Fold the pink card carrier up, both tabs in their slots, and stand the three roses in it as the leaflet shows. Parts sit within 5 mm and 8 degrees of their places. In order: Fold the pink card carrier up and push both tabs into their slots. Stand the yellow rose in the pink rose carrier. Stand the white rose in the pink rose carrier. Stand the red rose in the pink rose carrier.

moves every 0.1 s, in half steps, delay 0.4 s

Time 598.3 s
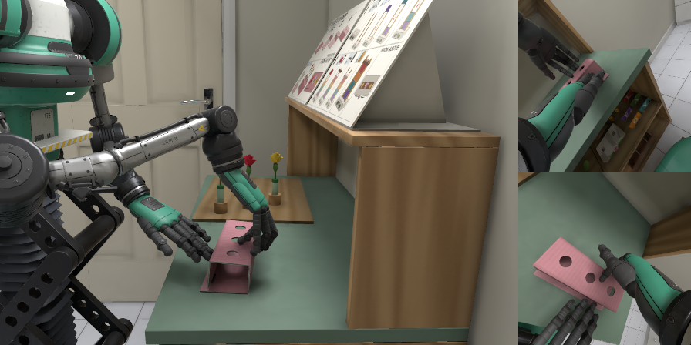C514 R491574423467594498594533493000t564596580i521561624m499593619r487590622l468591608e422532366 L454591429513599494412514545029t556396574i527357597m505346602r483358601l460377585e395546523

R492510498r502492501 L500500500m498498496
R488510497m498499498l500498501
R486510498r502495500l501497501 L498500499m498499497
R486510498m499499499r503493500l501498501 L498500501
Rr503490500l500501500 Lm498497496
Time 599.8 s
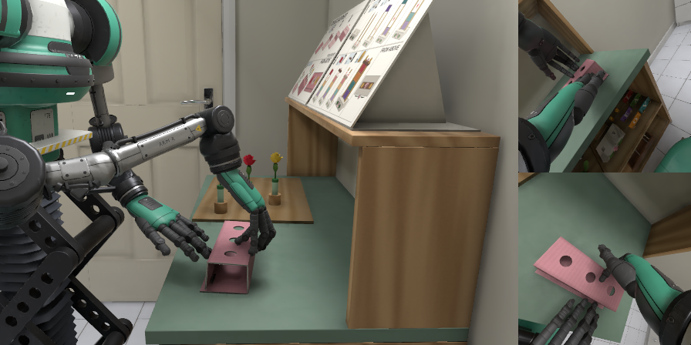C514 R489574423467594498594533493000t564596580i521561624m499592617r488590622l468591608e422532366 L453591429514599493412515545030t556396574i527357597m505346600r483358601l460377585e394546523

R494514500496502505500r498501499 L511504499m498499499e513500497
R494516498494500507500r499501498 L513506499m498501501
R492516498494500507500 L513506499m498502502
Rr501499498 L515506500
R490518499496500505500r503498500 Lm498500500
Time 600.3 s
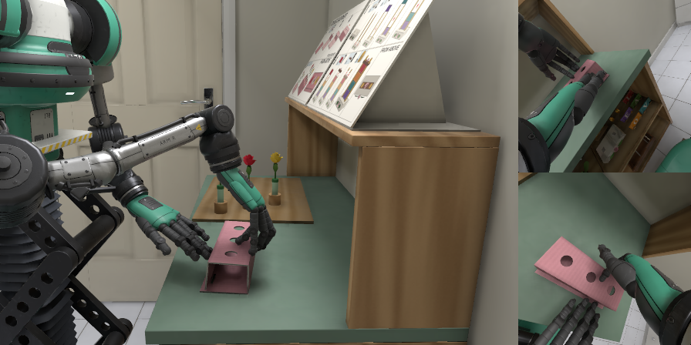C514 R489574423467594496594532492000t564596580i521562624m499593617r487591622l467591609e422532366 L454591429514599493412516545029t556396574i527357597m504347603r483358601l460377585e395546523

Rr503498501l501499500 Lm498500499
Rr503499502
Rr503498502l500499500 Lm497499498
Rr504496502l500498501 Lm497498497
Rr505495502l500497501
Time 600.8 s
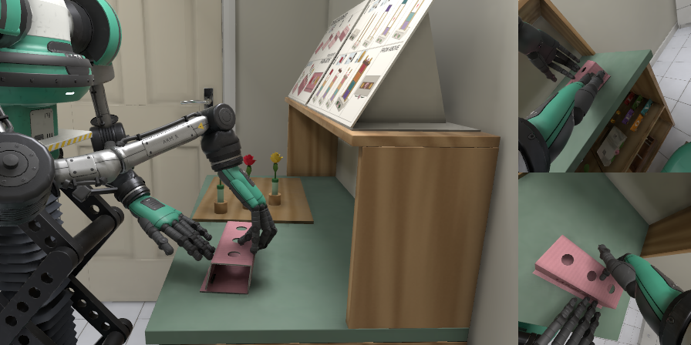C514 R490573423467594493594532491000t564596580i521565625m498592617r486591620l467591609e423532368 L455591429516598492412518545029t556396574i527357597m505348604r483358601l460377585e396545523

Rr505495502l501498501
Rl500501500 Lm498500499
Rr505494502l500501500
Rr504492501l500503499
Rr503491500 Lm498499500
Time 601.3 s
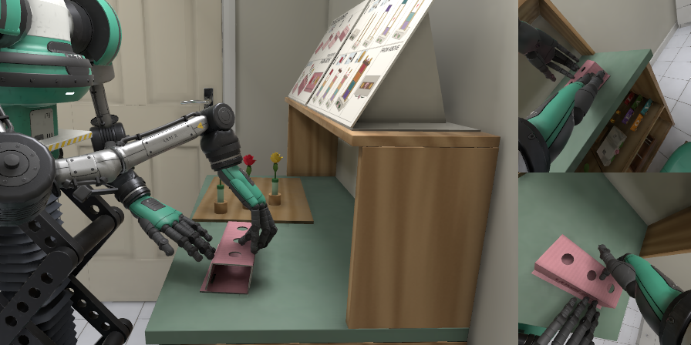C514 R490573423468594492595531490000t564596580i521566625m499592617r487592622l467588609e424532368 L455591429515599493412517545029t556396574i527357597m504347602r483358601l460377585e396545523

Rr502490500 L502504501
R485520500r501490500 L499504502
R484520500r501488500 L496504501m498500500
R484518500r501488500 L496502501m498499500
R484518500r501490501 L496502501
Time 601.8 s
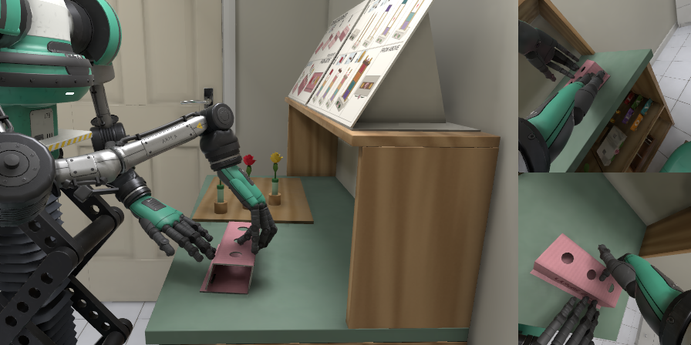C514 R490573423469595491595530490000t564596580i521563625m499593617r488593622l468591609e424532368 L456591429515599493412517545029t556396574i527357597m504347602r483358601l460377585e396545523

Rr501492502
Rr502495503 Lm498501501
Rl499500500 Lm498502502
Rr502497502
Rr503500502 Lm498500499
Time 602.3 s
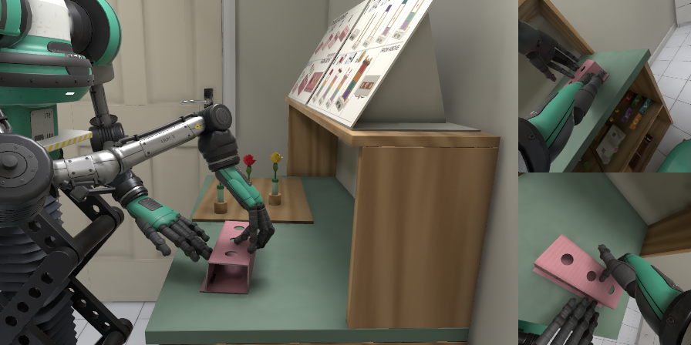C514 R489574423468594491595531491000t564596580i521561624m499592617r487589621l468591609e423532367 L454591429515599493412516545029t556396574i527357597m504346602r483358601l460377585e395545524

Rr503503501
Rr502505500 Lm497498497
Rr502508500 Lm497497497
Rr502509499 Lm497498498
Rr501510499 L506498500m497498497
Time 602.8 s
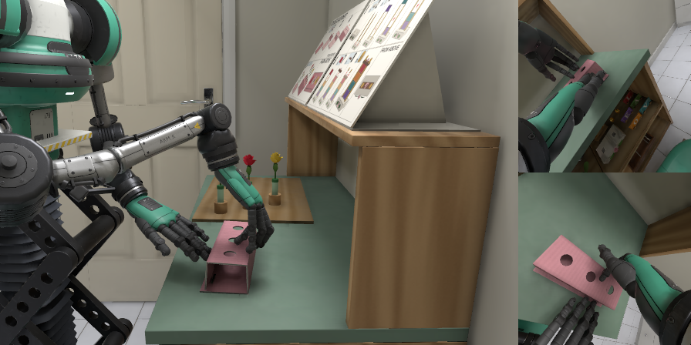C514 R489573423468594491595531491000t564596580i521563625m499592617r488588622l467591608e423532367 L454591429515599493412516545029t556396574i527357597m505348604r483358601l460377585e395545524

Rr501510499 L506496500m497498497
Rr501508500 L508496500
R492520498r501506500 L508498500m497498498
R490518497r501502501l501499500 L508498500
Rr502498502 L508498500m497497497
R490520497r502495503l501498501
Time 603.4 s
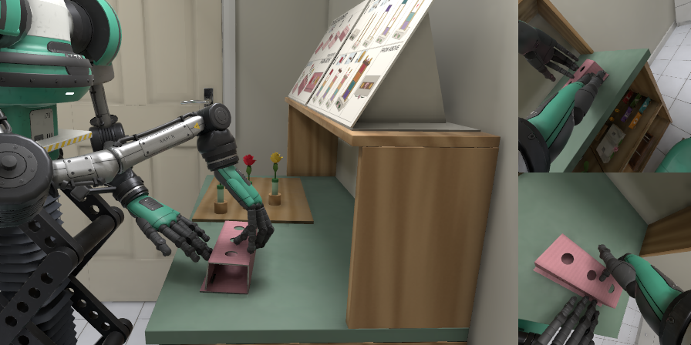C514 R488573423468594491595531490000t564596580i521563625m499594617r488592621l467591608e423532367 L454591429514599494412515545029t556396574i527357597m505347602r483358601l460377585e396545523

Rl500497501 L506500500m497496495
Rr502494503l500498501 Lm497496495
Rr502493502l500502499
Rr502491502l500502499
R490522497503502511500r502489501l500502499 Lm496496494
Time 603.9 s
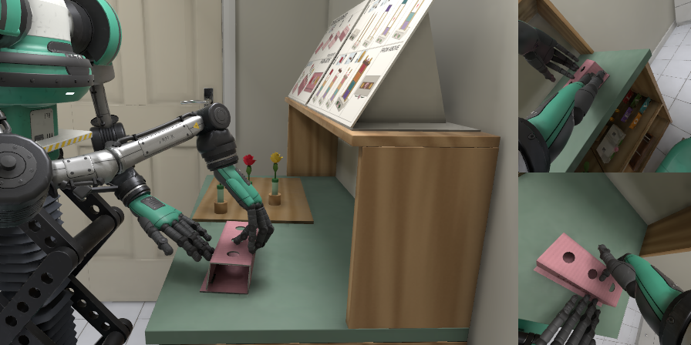C514 R488573423469595491595531491000t564596580i521563625m499594617r487595621l468590609e423532367 L455590429513599494412515545029t556396574i527357597m505348604r483358601l460377585e396545523

Rr502488500l500499500
Rr502487500l500497501
R488520499 L506500500501498502500
Lm496494493
Rr502490501
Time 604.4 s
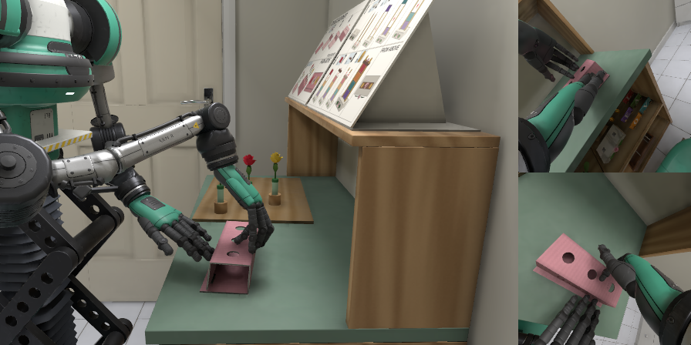C514 R489573423469595491595530491000t564596580i521563625m499593617r487593622l468590609e423532367 L455590429513599493412515545028t556396574i527357597m505348604r483358601l460377585e396546523

Rr502492502l500501500 Lm496493492
Rr502493502l499502499
Rr502494502l499503499 L508500500
Rr502496502l499503499 Lm496493491
R488520499 L506502502
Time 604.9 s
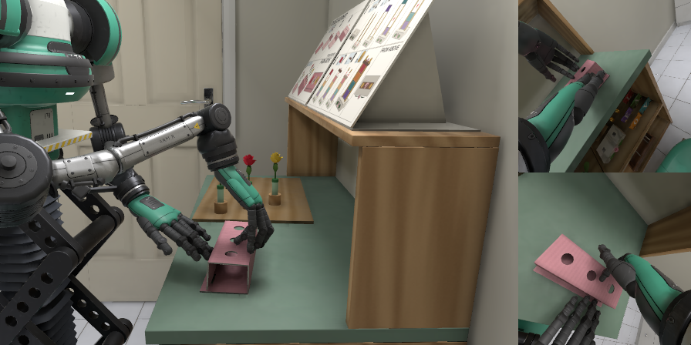C514 R488573423468594491595531491000t564596580i521562625m499592617r487591621l468587610e423532367 L454590429514599493412515545028t556396574i527357597m505349604r483358601l460377585e396546523

Rr502496502l500503499 L504504501m496493491
R486520498r502497502 L502506501m496493491
R486520498 L504508501
L504510499m496494492
Rr502496501 L504510499
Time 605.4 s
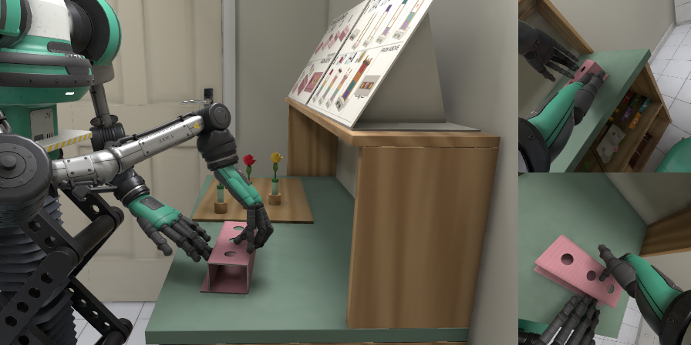C514 R488573423468594491595531490000t564596580i521563625m499592617r488591622l467590609e423532367 L454591429513599494412515545028t556396574i527357597m505348604r483358601l460377585e396546523

Rr502494500 L506508500m496496495
Rr501494499 Lm497497496
Rr501493499 Lm497498497
Rr501491500 Lm497499498
Rr502491501
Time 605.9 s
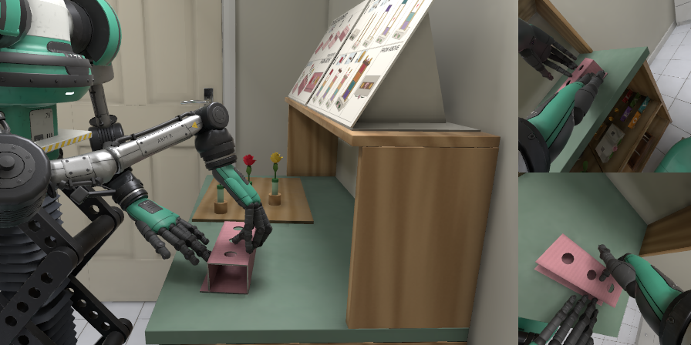C514 R488573423469595491595531490000t564596580i521563625m499593617r488593622l468589609e423532367 L454592429514599493412515545030t556396574i527357597m504344599r483358601l460377585e395546523

Rr502494502 Lm497499498
Rr502495503 Lm497499499
Lm498499499
hold
R494514498r503495503 L502504501m498500499
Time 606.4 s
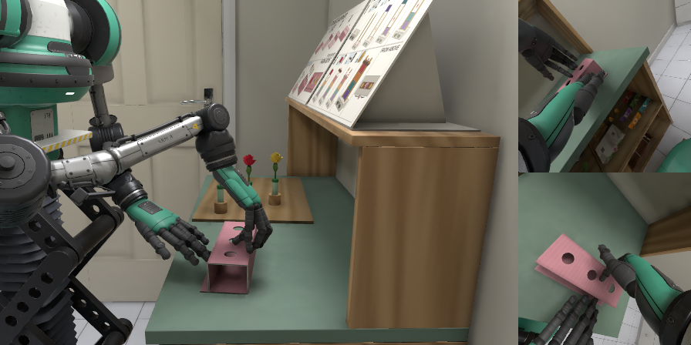C514 R488573423468594491595531491000t564596580i521563625m499593617r487592620l468589609e422532367 L454593429515599493412516545030t556396574i527357597m504344599r483357601l460377585e395546523

R499508498r503494502 L498502501m498500500
R503494497r503493502 L487500503m498501501
R504480495502500507500r502494500 L474494505
R507464483504492501500r501498499 L468480518495496503500m500502502
R506458469507484496500r500503498 L469462537491492504500m501501502
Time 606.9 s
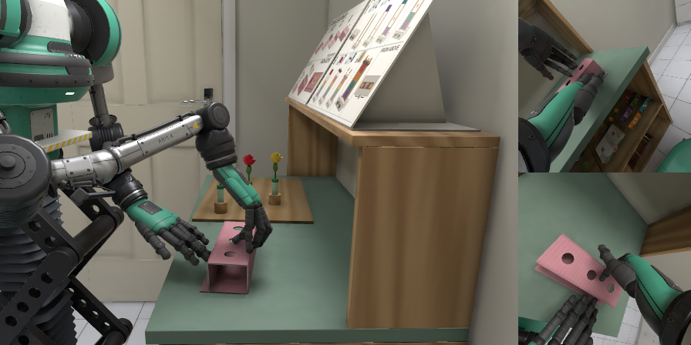C514 R488573423468594491594531490000t564596580i521563625m499593617r488592622l468589609e423532367 L454593429514599493412516545030t556396574i527357597m504344599r483357601l460377585e395546523

R505466450510476492500r499504499 L480446559486488506500m502501501e478478565
R503478437511470491500r499504499 L491432572483484508500e481468576
R502484432511466491500 L498428576481482509500e480460580
R503484435511468491500 L498428574481484509500e483452578
R502488447508474492500r501502500 L498442562484486506500e488456565
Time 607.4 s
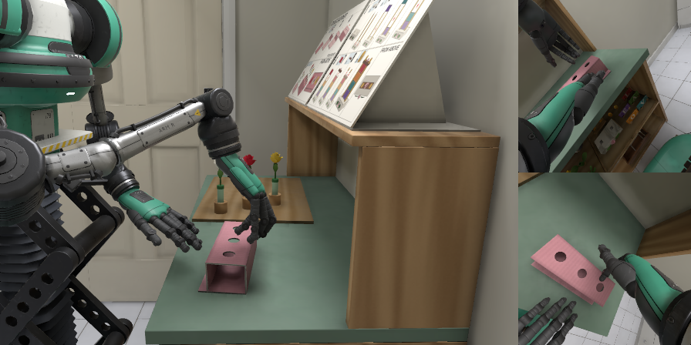C514 R489566418468595492595532499000t564596580i521563625m499592617r488587622l468591609e423530364 L447587435512599489410515540030t556396574i527357597m503346601r483357601l460377585e390544528

R502490463506482493500 L498458545488490505500e491466547
R501496482503490497500 L499478525e496482524
Le500494506
Rl500499500
hold
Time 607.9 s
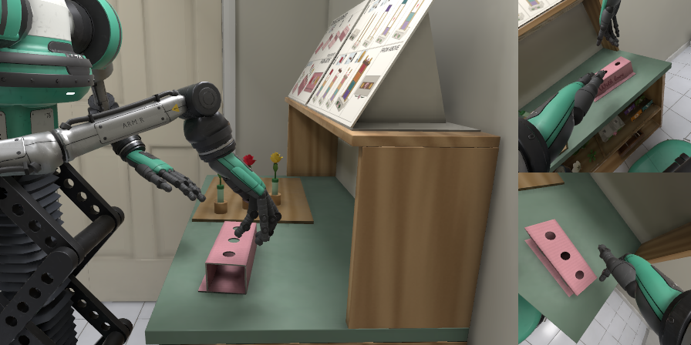C514 R490562402479597493593522528000t564596580i521563625m498593617r487590622l467591608e413523347 L446569452508596475404515525029t556396574i527357597m504347602r483357601l460377585e385533548

R500500500 L500500500
Rl501497501
hold
R498500499
Rl499500500
Rl499501500
hold
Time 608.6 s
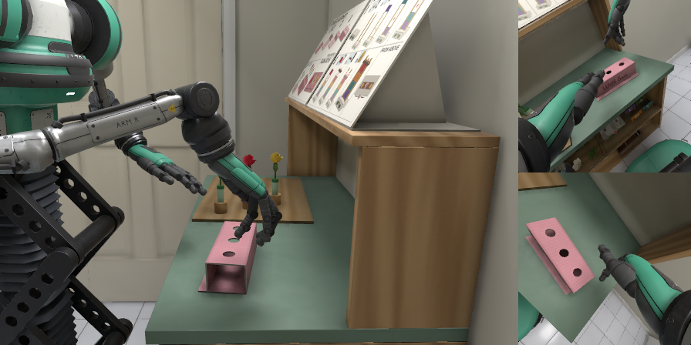C514 R490561401480598493593521531000t564596580i521563625m498593617r487590622l467590609e412522345 L446568454507596474404514524029t556396574i527357597m504347602r483357601l460377585e385531552

Rl500502500
Rl500502499 Lt503502501i499501502m500501502r500499498
Lt519519511i496509510m499519515r500505505l500501502
Lt522547530i492522520m499572522r502547521l502520515
Lt500576544i490532522m501602489r505588502l511563515
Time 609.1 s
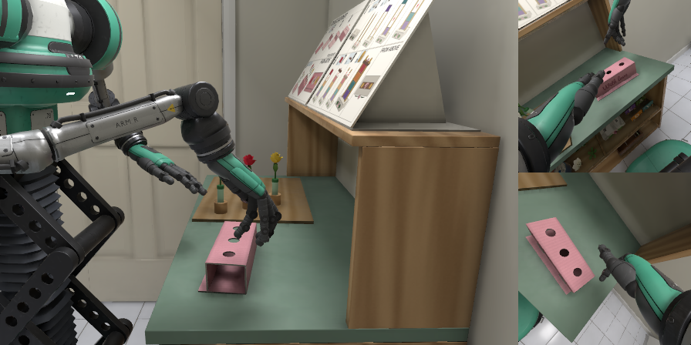C514 R490561401480598493593521531000t564596580i521563625m498593617r487590622l467589609e411522345 L446568454507596474404514524029t556396574i527357597m504347602r483357601l460377585e385531552

Lt457591541i492524515m503585460r506590464l517580485
Lt445573523i496518509m502540455r505554445l514559462
Lt454544505l510523464
Lt478520497i500505502m500502493l505502484
Lt489507498m500500495r500500496l502500494
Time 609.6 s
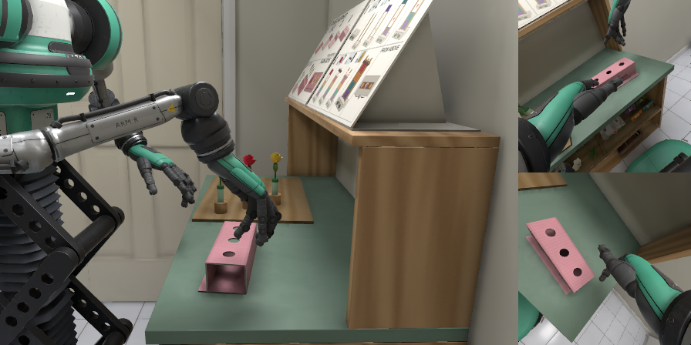C514 R490561401480598493593521531000t564596580i521563625m498593617r487590622l468588610e411522345 L446568454507596474404514524026t577437601i519377615m504417623r485406622l464401601e385531552

R491496494501498498500 L498508506498496499500t495493500i500505501r500500498l501500495
R479494480502494499500 L495524517494492500500t498488501i500510502
R464492465503490497500 L493542540489488501500i500515502
R452490454504486495500 L492556566487484503500t500489500i500514501
R445488450504484495500 L493556587485482502500t500488500i500511500
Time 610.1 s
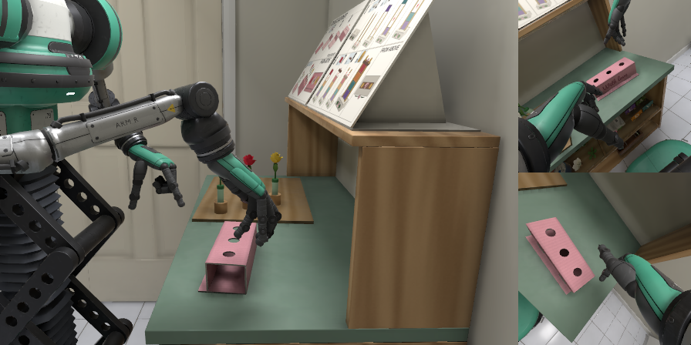C514 R490561401480598493593521531000t564596580i521563625m498593617r487590622l468588610e411522345 L446568454507596474404514524071t518511623i515395624m506457577r490460567l479461563e385531552

R443488449501484496500e438416439 L498548599485482502500t500487500i500510500
R451490453501486496500 L506532605487482503500t500496500i500502500e497416555
R464492463502488499500 L516518610487482503500t500487499i500512499m501500498r500500498l500499499
R477496477502492501500 L524504610487484503500t500498500i500503500m501500500r500499500l501500500
L533492606489484503500t500493499i500508499r500500499
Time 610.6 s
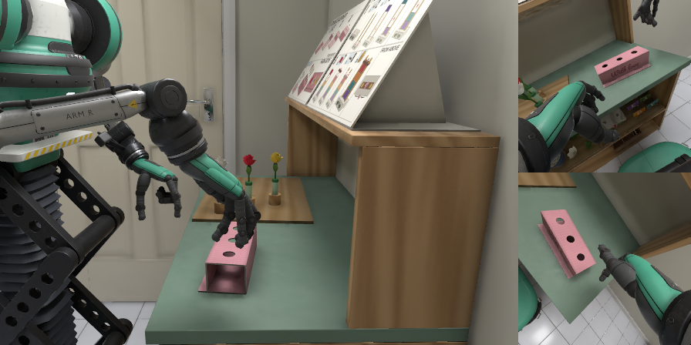C514 R480559391485599493590517540000t564596580i521563625m498593617r487590622l468588610e399513333 L445579467509593465402514511045t515494624i515413626m506456574r490460566l479461559e378520561

L540484598489484503500t500503500i500498500m500500501r500500501l500500501
L543478584491486504500e489448511
L545476577491488502500e439490489
L550472576491488502500e425512479
L557468573492488500500e453514483
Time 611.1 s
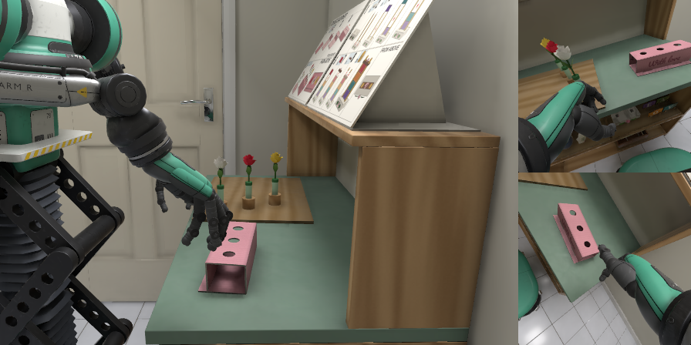C514 R472557383488599493586514549000t564596580i521563625m498593617r487590622l468588610e390494324 L449582495513588455401512495029t515483624i515423625m507456574r490459565l479461559e380496575

L566462570492488500500e488500497
L575462568491486502500e515494506
L581462561491488502500e538484514
L586462557489488501500e557478518
L590464549489488501500e564476517
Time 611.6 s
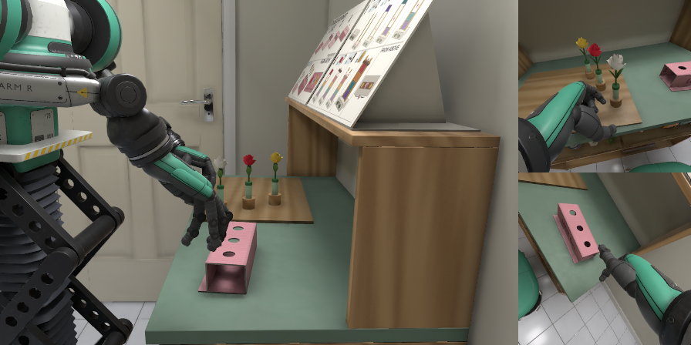C514 R472557383487599493586515549000t564596580i521563625m498593617r487590622l468588610e390495324 L461576513515585449402509484032t515485624i515421625m506456574r490460566l478461560e370491573

L592466542491488502500e572484511
L595470532491486502500e579482507
L595476526489486503500e591468502
L573482522493488502500e577464500
L542492512496492501500
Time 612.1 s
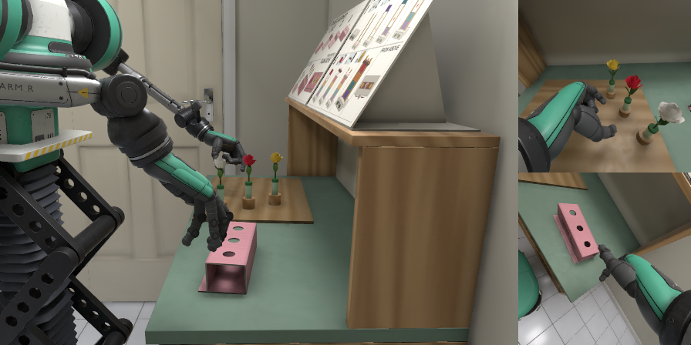C514 R472557383487599493586515549000t564596580i521563625m498593617r487590622l468588610e390495324 L485565531521580443404505472032t515485624i515421625m506456574r490460566l478461560e382486577

L522500502496494501500e533484494
L519502499496494499500e531486494
L516498496e524486494
L507504496498498501500e511498497
Le502502499
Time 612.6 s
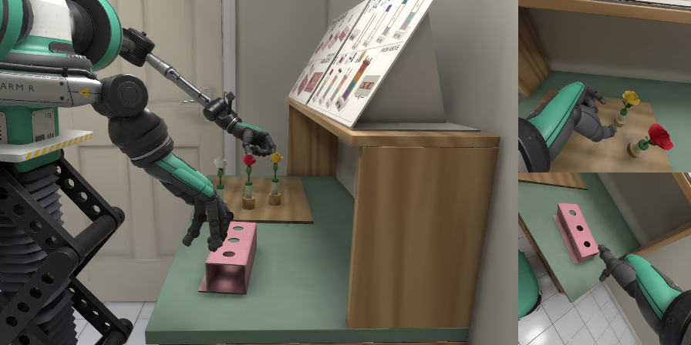C514 R472558383487599493586515549000t564596580i521563625m498593617r487590622l468588610e391495324 L506559537525576440407501463032t515485624i515421625m506456574r490460566l478461560e402479578

hold
hold
hold
hold
L501498504501498498500
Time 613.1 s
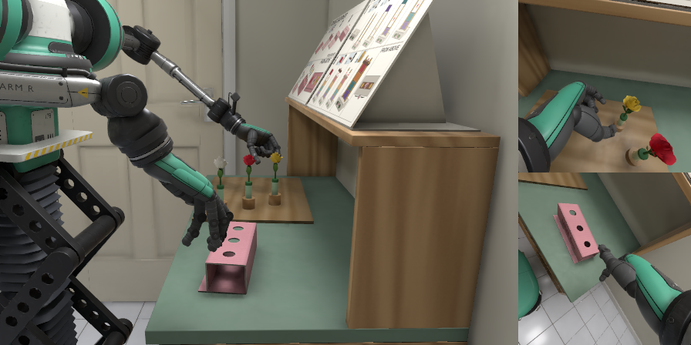C514 R472557383487599493586515549000t564596580i521563625m498593617r487590622l468588610e390495324 L509559536526574439408500461032t515485624i515421625m506456574r490460566l478461560e407477577

L500494515502496499500
L502492523505494497500
L504490532505492495500
L500494537507492498500
L500492537507492498500
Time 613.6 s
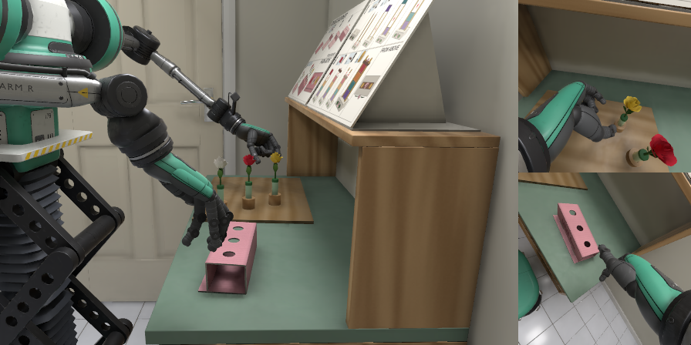C514 R472557383487599493586515549000t564596580i521563625m498593617r487590622l468588610e390495324 L509559537527575439408501460032t515485624i515421625m506456574r490460566l478461560e406477577

L499494533504492499500
Re499500502 L498500524502492499500e475524501
L497504512502494501500e473532499
L499506498499498502500e480538497
L496512484497502503500e485538496
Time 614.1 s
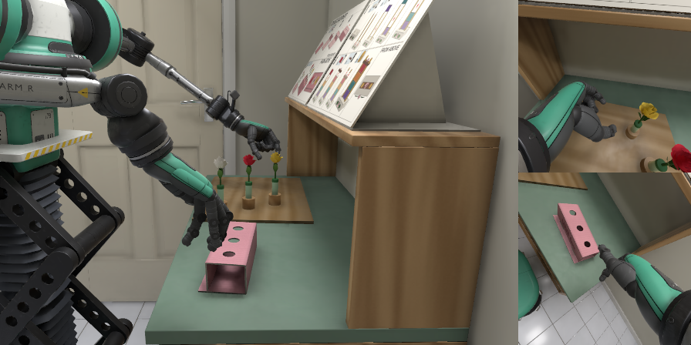C514 R472557383487599493586515549000t564596580i521563625m498593617r487590622l468588610e390495324 L509557545533577445411505454032t515485624i515421625m506456574r490460566l478461560e401479578

L501510473495506503500e493536494
L502508461495508503500e500534494
L506502456495510503500e504530493
L503504457493512502500e506528493
L506500464494510500500
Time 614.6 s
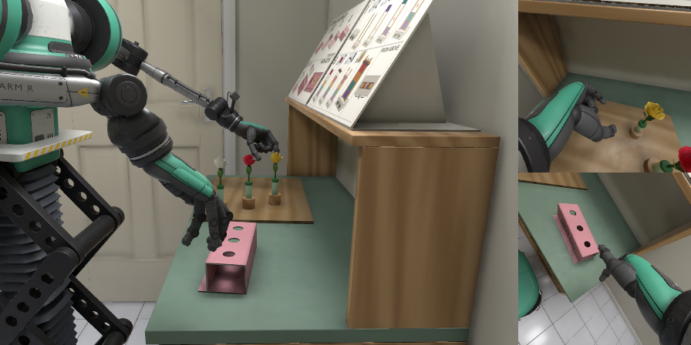C514 R472557383487599493586515549000t564596580i521563625m498593617r487590622l468588610e390495324 L509558548534577447413504451032t515485624i515421625m506456574r490460566l478461560e396486578

L504502472496508499500
L503498482
L500498494
hold
hold
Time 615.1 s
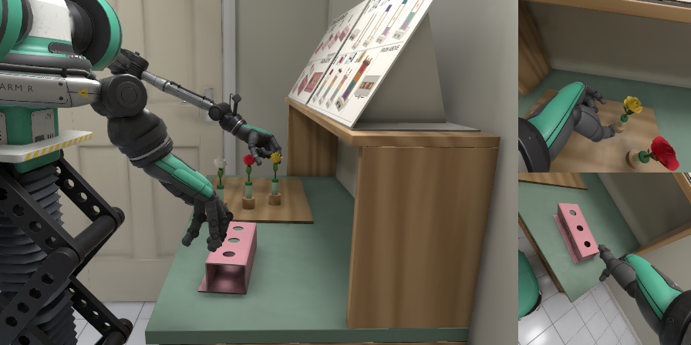C514 R472557383487599493586515549000t564596580i521563625m498593617r487590622l468588610e390495324 L510560537527575439409500459032t515485624i515421625m506456574r490460566l478461560e397495576

hold
L506516487t500494500i500505500
L512530472499502502500
L516536465i500505500
L515536467t500496500i500505500
L512534470t500497500i500505500
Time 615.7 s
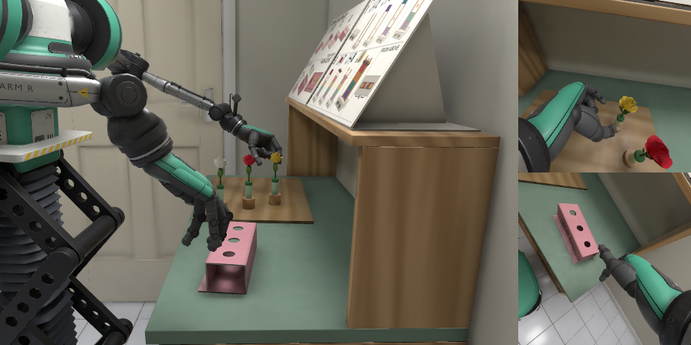C514 R472557383487599493586515549000t564596580i521563625m498593617r487590622l468588610e390495324 L510560535527574439408500460032t515485624i515421625m506456574r490460566l478461560e397495575

L508526477t500497500i500505500
L506516487t500497500i500505500
Lt500496500i500505500
L500502500i500505500
Lt499496500i500505500
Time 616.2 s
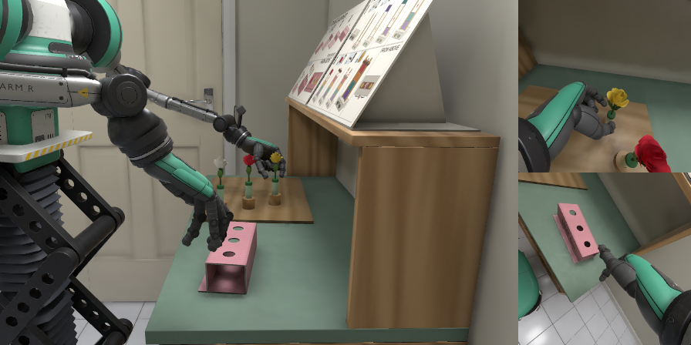C514 R472557383487599493586515549000t564596580i521563625m498593617r487590622l468588610e390495324 L513569527526574438408499461021t516478624i515429625m506456574r490460566l478461560e399510569

L498502499t499496500i500505500
L500502500t499496500i500505500
L500502500t500496500i500505500
L500502500t500499500i500502500
Lt501495499i501506498m500500499r500500499l501500499
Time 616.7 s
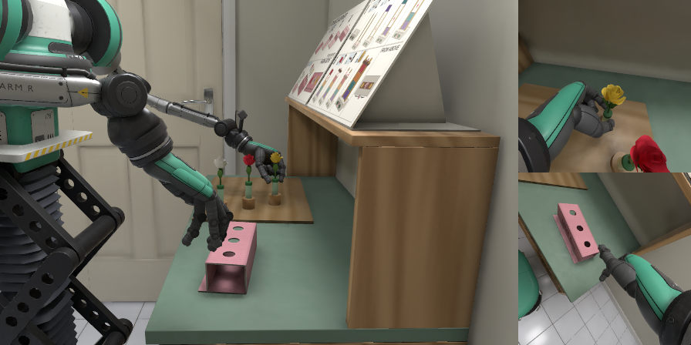C514 R472557383487599493586515549000t564596580i521563625m498593617r487590622l468588610e390495324 L514571526526574438408499461014t516474624i516435625m506456574r490460566l478461560e400513567

Lt501489497i502511496m500500497r500500497l501500497
Lt501485496i502514495
Li502513495m500500497r500500497l501500497
L500498500t501485495i503514495m500500497r500500497l501500497
L500488500m500500497
